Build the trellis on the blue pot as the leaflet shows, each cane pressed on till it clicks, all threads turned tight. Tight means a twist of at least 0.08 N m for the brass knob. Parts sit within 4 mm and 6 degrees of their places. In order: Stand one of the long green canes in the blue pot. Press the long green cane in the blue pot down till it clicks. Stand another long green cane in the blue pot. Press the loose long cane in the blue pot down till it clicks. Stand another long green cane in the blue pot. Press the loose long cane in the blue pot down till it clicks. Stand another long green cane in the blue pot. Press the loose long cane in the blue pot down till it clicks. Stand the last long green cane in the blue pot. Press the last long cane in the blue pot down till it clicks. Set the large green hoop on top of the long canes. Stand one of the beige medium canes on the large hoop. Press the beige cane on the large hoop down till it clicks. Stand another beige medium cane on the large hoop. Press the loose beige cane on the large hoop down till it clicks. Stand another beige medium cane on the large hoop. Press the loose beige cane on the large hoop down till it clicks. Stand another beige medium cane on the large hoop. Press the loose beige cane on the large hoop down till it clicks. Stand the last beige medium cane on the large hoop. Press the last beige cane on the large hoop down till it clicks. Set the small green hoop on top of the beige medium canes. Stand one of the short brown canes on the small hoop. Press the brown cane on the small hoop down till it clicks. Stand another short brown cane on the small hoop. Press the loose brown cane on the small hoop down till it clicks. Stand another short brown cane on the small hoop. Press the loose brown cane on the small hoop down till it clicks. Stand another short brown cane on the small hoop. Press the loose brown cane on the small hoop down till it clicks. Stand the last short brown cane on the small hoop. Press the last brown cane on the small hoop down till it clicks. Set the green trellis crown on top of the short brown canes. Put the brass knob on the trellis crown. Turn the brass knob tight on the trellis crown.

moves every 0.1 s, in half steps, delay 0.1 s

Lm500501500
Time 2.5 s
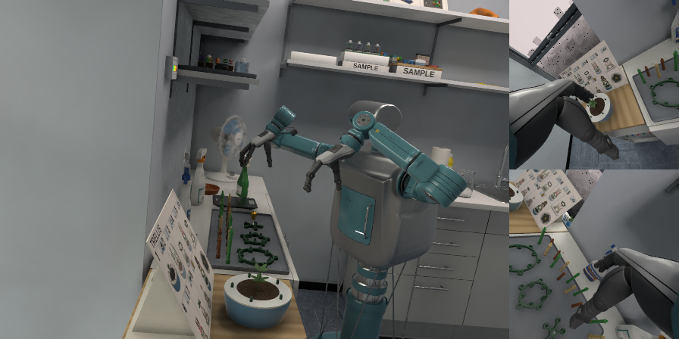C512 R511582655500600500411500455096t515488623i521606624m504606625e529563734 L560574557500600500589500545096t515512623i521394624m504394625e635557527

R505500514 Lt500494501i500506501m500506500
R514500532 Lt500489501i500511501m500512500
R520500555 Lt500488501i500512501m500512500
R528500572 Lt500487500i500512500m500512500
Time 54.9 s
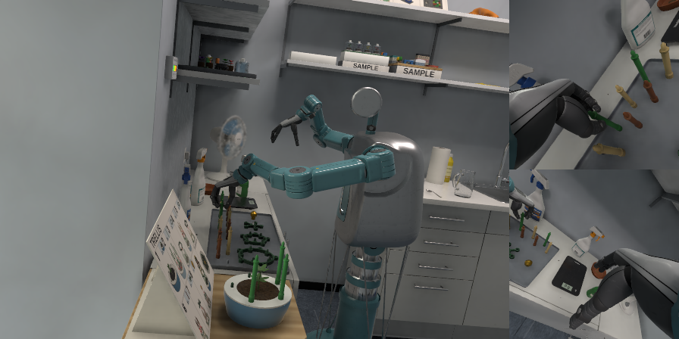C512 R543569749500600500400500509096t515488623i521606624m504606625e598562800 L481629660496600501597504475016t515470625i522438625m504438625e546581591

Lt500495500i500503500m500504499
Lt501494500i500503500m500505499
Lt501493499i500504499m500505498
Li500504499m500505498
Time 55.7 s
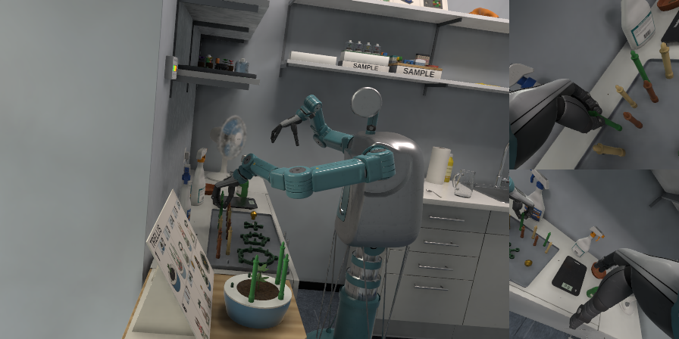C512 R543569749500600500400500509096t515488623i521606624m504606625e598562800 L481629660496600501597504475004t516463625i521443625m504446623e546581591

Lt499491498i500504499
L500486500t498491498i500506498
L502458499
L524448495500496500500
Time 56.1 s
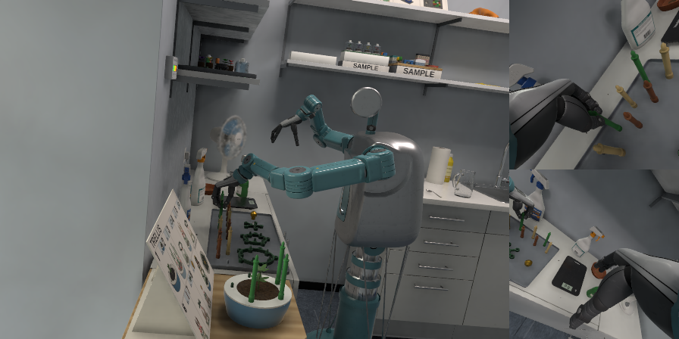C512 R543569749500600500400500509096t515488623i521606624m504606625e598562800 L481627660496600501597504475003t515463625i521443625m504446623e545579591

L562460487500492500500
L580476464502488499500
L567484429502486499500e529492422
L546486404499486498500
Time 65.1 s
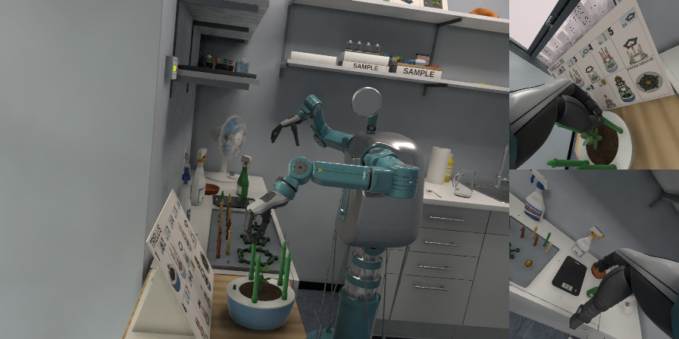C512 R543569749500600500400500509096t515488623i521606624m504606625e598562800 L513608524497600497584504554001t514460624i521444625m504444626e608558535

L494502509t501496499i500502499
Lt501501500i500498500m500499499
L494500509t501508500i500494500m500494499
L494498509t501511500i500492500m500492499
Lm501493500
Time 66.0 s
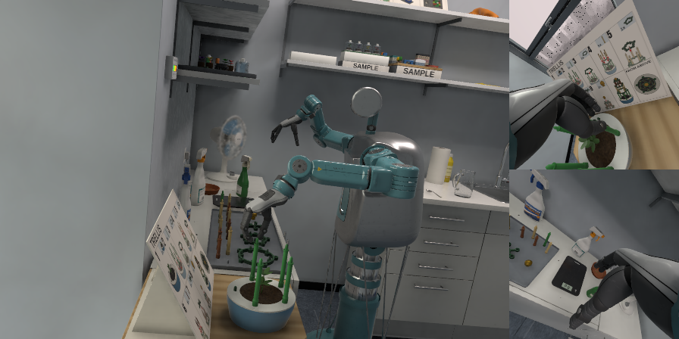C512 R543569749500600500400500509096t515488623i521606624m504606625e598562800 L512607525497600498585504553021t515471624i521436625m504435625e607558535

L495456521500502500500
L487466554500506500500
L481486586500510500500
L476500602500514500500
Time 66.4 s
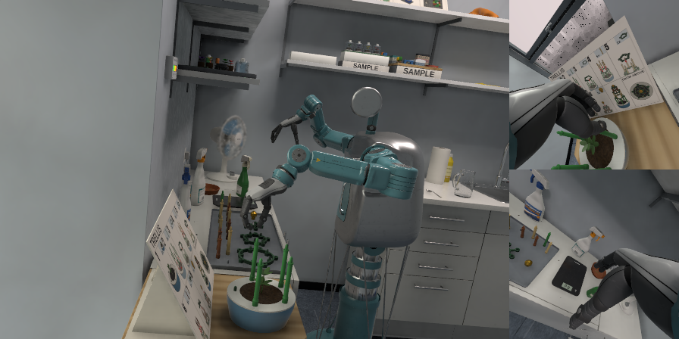C512 R543569749500600500400500509096t515488623i521606624m504606625e598562800 L510600536497600498587504549021t515471624i521436625m504435625e604559535

L476508607500516500500
L476512607500516500500
L476512607500518500500e449512512
L478510608502520499500
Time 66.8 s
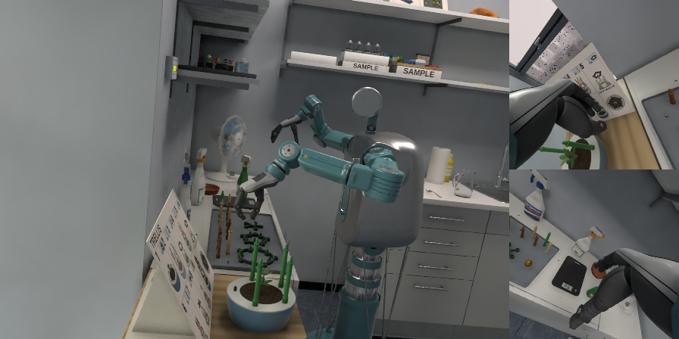C512 R543569749500600500400500509096t515488623i521606624m504606625e598562800 L505602555496600498591504540021t515471624i521436625m504435625e598562536

L476508607500520500500
L476512607500520500500
L476512607500522500500
L478510608502522499500
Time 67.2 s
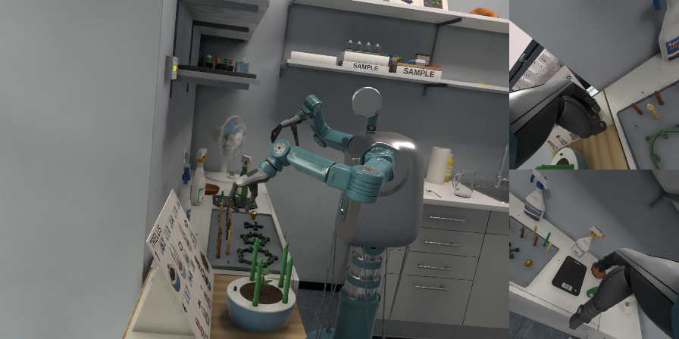C512 R543569749500600500400500509096t515488623i521606624m504606625e598562800 L500604578496600499596504526021t515471624i521436625m504435625e586565541

L478510605500522500500e439510535
L476510607500522500500e438510541
L476510607500524500500
L476510607500524500500
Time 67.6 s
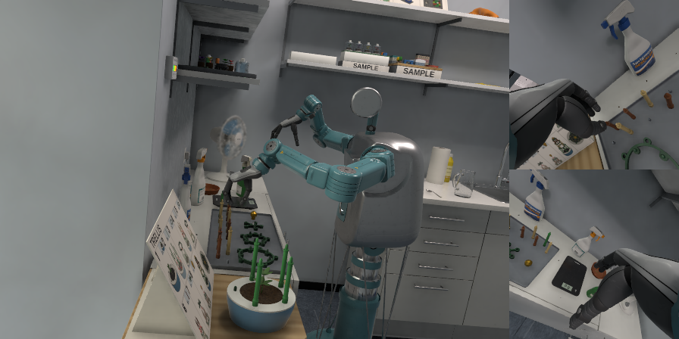C512 R543569749500600500400500509096t515488623i521606624m504606625e597562800 L494606604497600499600503508021t515471624i521436625m504435625e569569551

L478510605500522500500
L476510607500520500500
L476510607501520502500e447508563
L476510607503520500500e451504568
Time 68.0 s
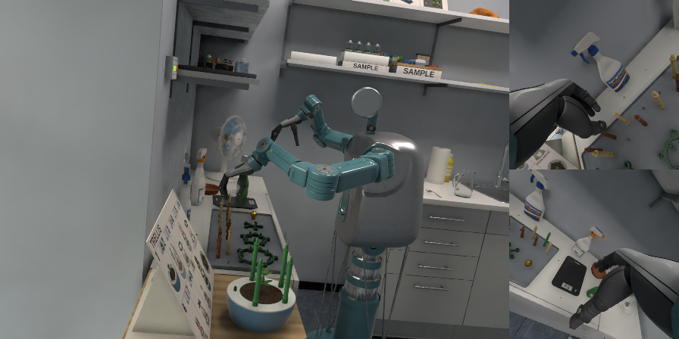C512 R543569749500600500400500509096t515488623i521606624m504606625e597563800 L489609627497600499600503492021t515471624i521436625m504435625e556572564

L478510605501520502500
L476510607500518500500
L476512607500516500500
L478510603501514502500
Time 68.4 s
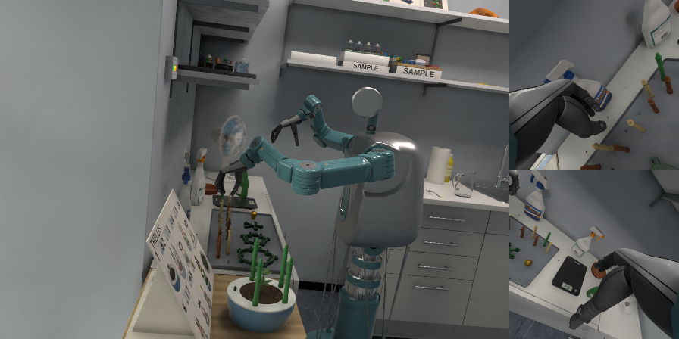C512 R543569749500600500400500509096t515488623i521606624m504606625e598562800 L484611649497600500598503479021t515471624i521436625m504435625e547574581

L480508594501512502500
L484506576501508502500e481494566
L487504557501506502500
L494502532
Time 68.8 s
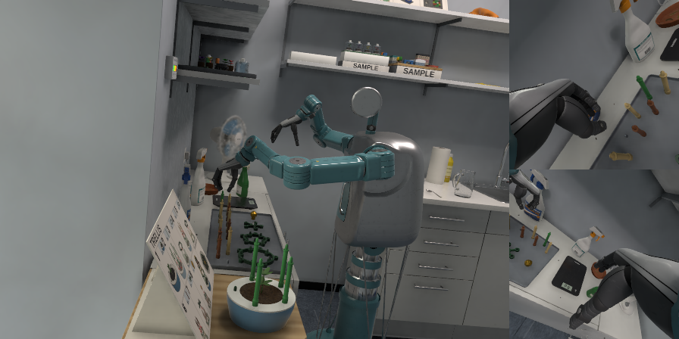C512 R543569750500600500400500509096t515488623i521606624m504606625e598562800 L481612665497600501596503473021t515471624i521436625m504435625e543574593

L498502511500502500500
hold
hold
hold
B501496500
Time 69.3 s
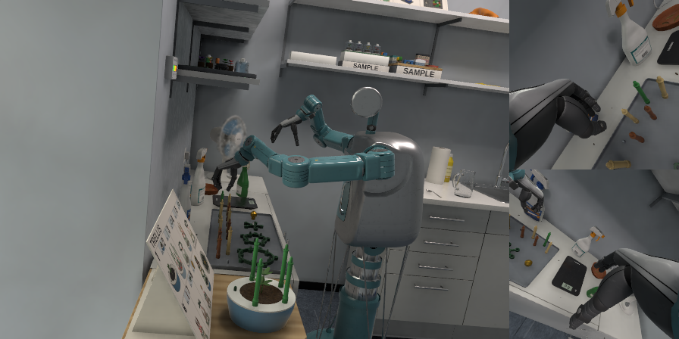C512 R543569749500600500400500509096t515488623i521606624m504606625e598562800 L480612668496600501596504471021t515471624i521436625m504435625e543573597

B502484500
B505468500
B507456500
B508451500
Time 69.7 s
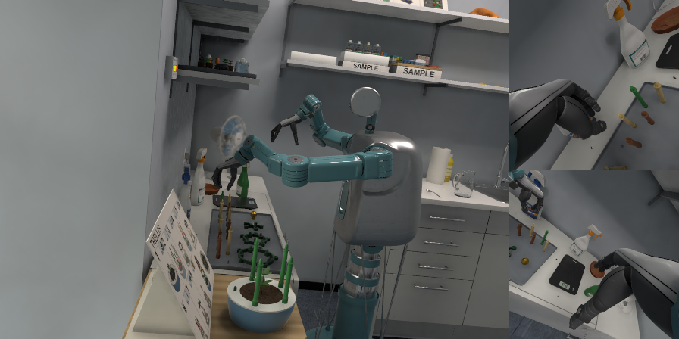C512 R543569758500600500400500509096t515488623i521606624m504606625e597562812 L480612677496600501596504472021t515471624i521436625m504435625e542573609

B507453500
B505463500
L500500497 B503479499
hold
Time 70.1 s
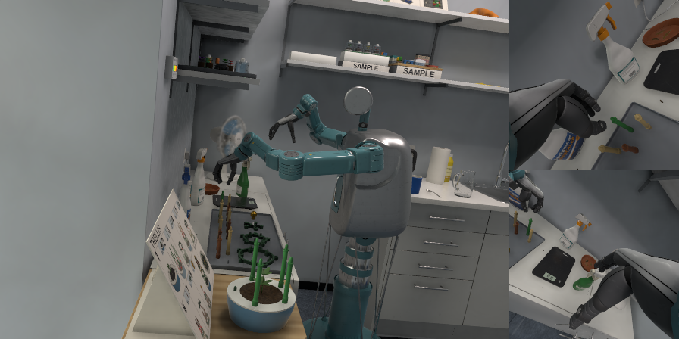C512 R541569777500600500400500509096t515488623i521606624m504606625e596562827 L479613695497600500596503471021t515471624i521436625m504435625e541573624

hold
hold
hold
hold
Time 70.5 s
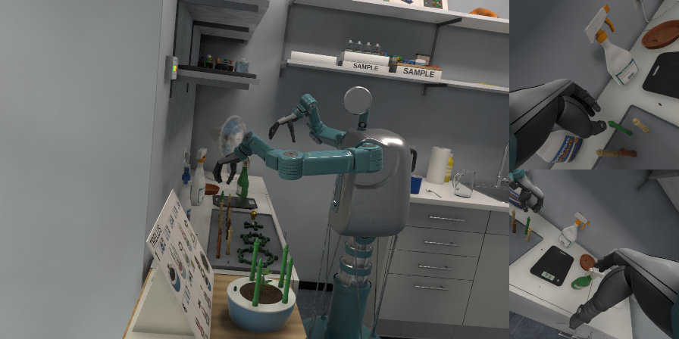C512 R542569778500600500400500509096t515488623i521606624m504606625e596562828 L479613696496600501596504471021t515471624i521436625m504435625e541573626

hold
hold
L500530500
L499562498
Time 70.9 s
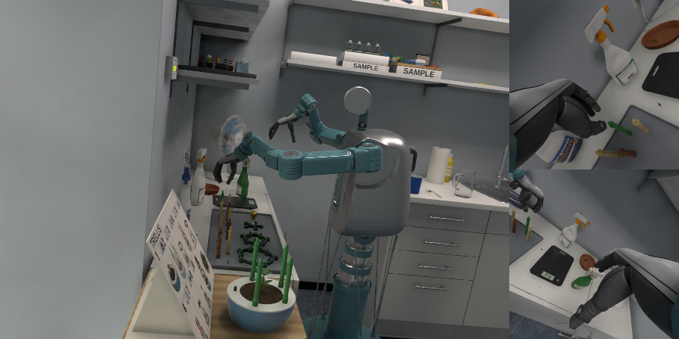C512 R542569778500600500400500509096t515488623i521606624m504606625e596562828 L479613696496600501596504471021t515471624i521436625m504435625e541574626

L499574498500498500500
L499564498
L500546500
L500528500
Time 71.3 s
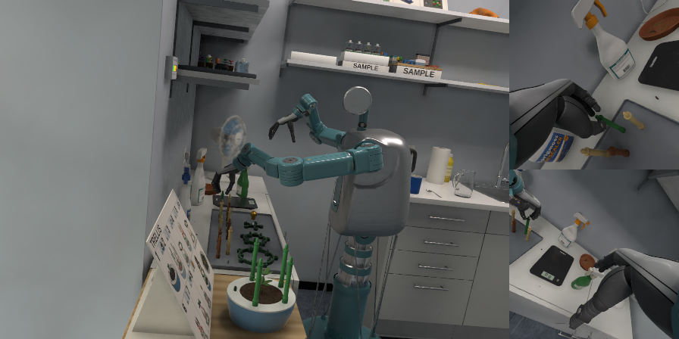C512 R541569778500600500400500509096t515488623i521606624m504606625e596562828 L478626696497600501596503472021t515471624i521436625m504435625e542580626

L500512500
hold
L500500500
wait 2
Lt499498501i501503500m500504500
hold
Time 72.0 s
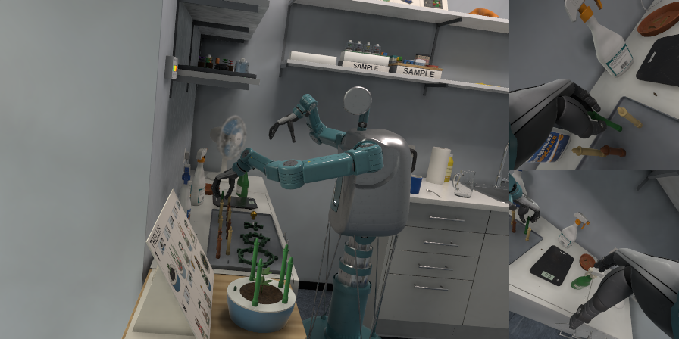C512 R542569778500600500400500509096t515488623i521606624m504606625e596562828 L478630696496600501596504472021t515471624i521436625m504435625e543582626

Lt500497501i501503500m500504500
Lt501495500i500503500m500505499
Lt501493500i500503500m500505499
Lt501493499i500504499m500505498
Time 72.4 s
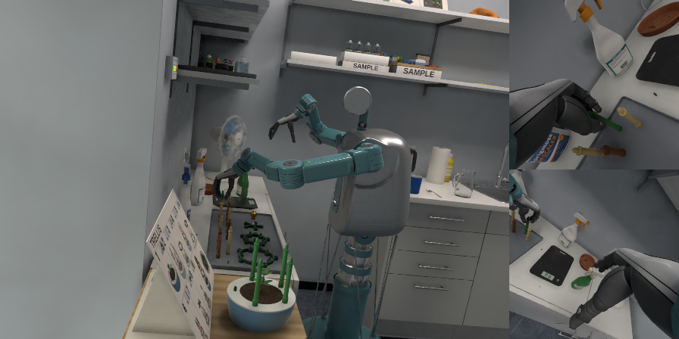C512 R542569778500600500400500509096t515488623i521606624m504606625e596562828 L478630696496600501596504472012t515467625i522440625m504441625e543582626

Li500504499m500505498
Lt500496499i500504499m501505498
Lt500493498
Lt500491498i499503500m501505499
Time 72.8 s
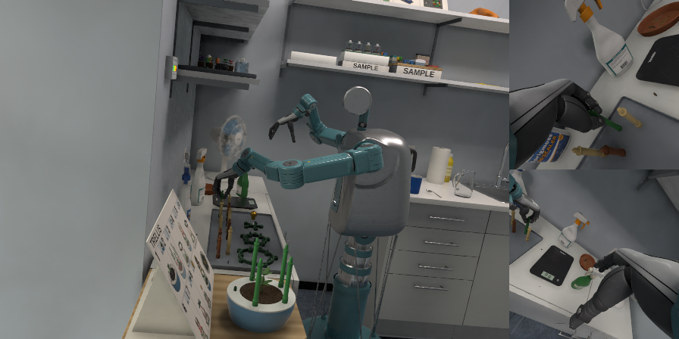C512 R542569778500600500400500509096t515488623i521606624m504606625e596562828 L478630696496600501596504472005t516464625i522443625m504445623e543582626

Lt499490497m500505498
Lt499490497i499504499
Lt498490497i499506498m500506497
L500484500
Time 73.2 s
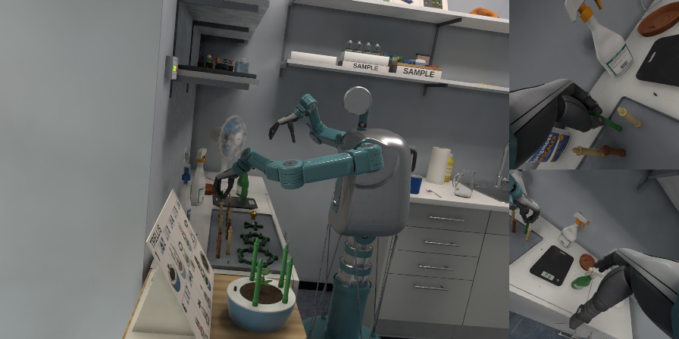C512 R542569778500600500400500509096t515488623i521606624m504606625e596562828 L478630696496600501596504472003t516462625i521443626m504446624e543582626

L500458500
L508434487e495464479
L521424465500496500500
L535434440502492499500
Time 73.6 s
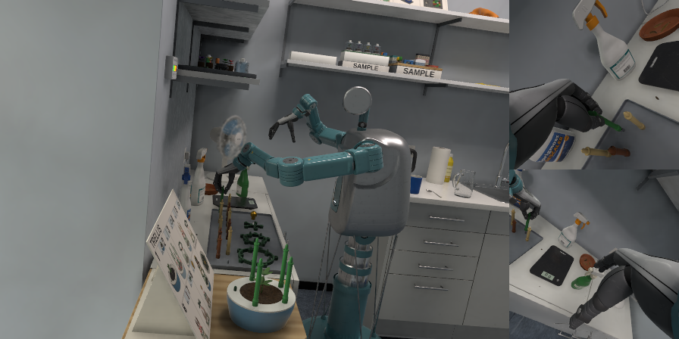C512 R541569778500600500400500509096t515488623i521606624m504606625e596562828 L479622695496600501596504472003t515463625i521443625m504446624e542578625

L547458419502488499500
L555478405499486498500
L560488402499486498500
L557492401500484497500e547490409
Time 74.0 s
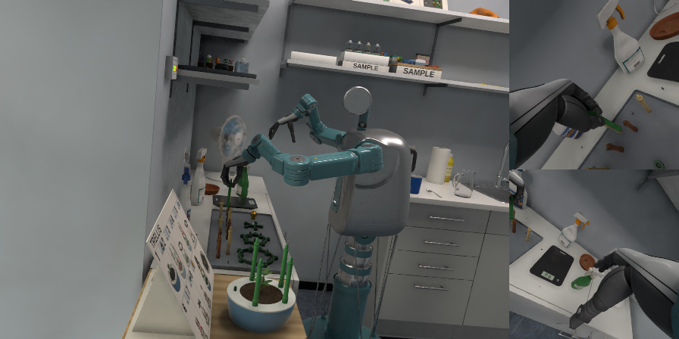C512 R542569778500600500400500509096t515488623i521606624m504606625e596562828 L490611677496600501598504481003t515463625i521443625m504446624e548575603

L553494399500482497500
L548494396500482497500
L541492393500482497500
L531492390499480498500
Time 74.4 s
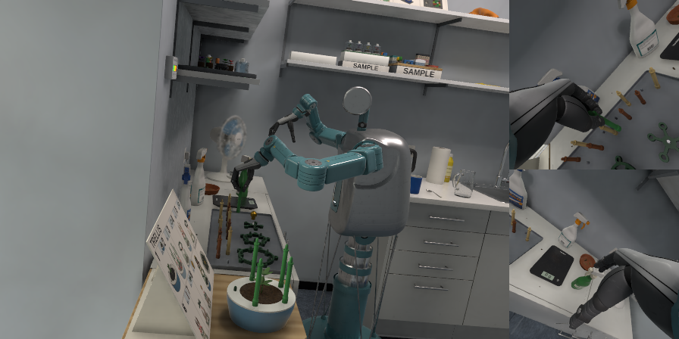C512 R541569778500600500400500509096t515488623i521606624m504606625e596562828 L500610655497600501600504494003t515463625i521443625m504446624e561572586

L523492389500480500500
L514492388500480497500
L504490388500480497500
L496492389500482500500
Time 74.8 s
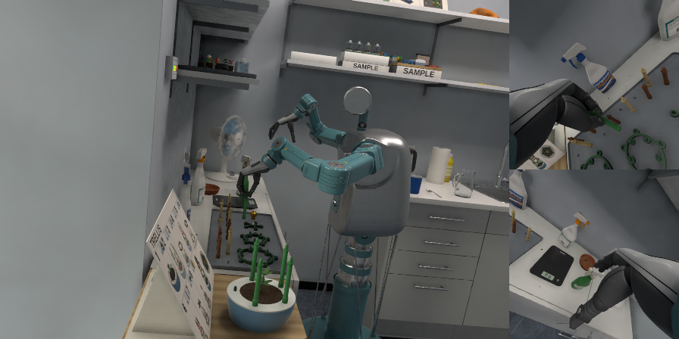C512 R542569778500600500400500509096t515488623i521606624m504606625e596562828 L505608635497600501600503506003t515463625i521443625m504446624e573570576

L488492389500482500500
L483492389499482498500
L479492387499482498500
L477492388500482500500
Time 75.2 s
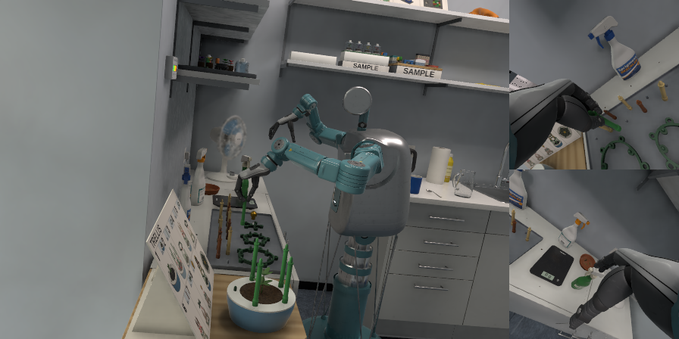C512 R542569778500600500400500509096t515488623i521606624m504606625e596562828 L503606611497600501598502520003t515463625i521443625m504446624e585566569

L477490391500484500500
L476492393500486500500
L478494395500488500500
L482502411498492501500e509488496
